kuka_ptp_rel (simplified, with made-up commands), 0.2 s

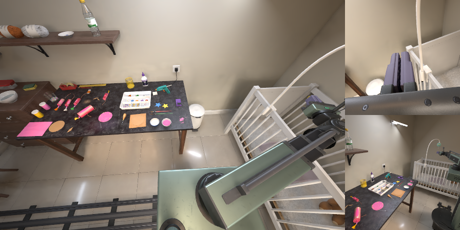R joints 69 66 71 89 -50 -89, 418 -559 465, 95 -31 -2, -31 -95 0, 2. Torso joints 749. Base. Camera 30 166 873, 62 -3 -78, -5 -100 0

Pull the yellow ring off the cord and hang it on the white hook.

PTP_REL {A1 -0.01, A2 -0.2, A3 -0.2, A4 0.05, A5 0.01, A6 -0.05}
GRIP(0.0)
SET_base({forward 0.8, left -46.3, turn_left 0.00})
